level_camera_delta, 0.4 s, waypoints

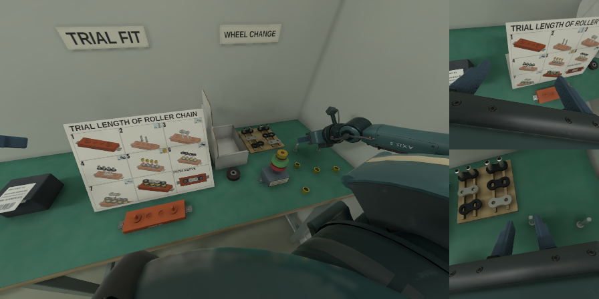R 351 405 516, -20 70 68, 96 0 28, 33. L -445 176 224, 11 71 70, 99 -1 -15, 110. Base. Head -29 42. Camera 510, 0 67 74, 100 0 0

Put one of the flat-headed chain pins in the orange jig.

R514529504500506499500 L500500500 B500500500 E500500
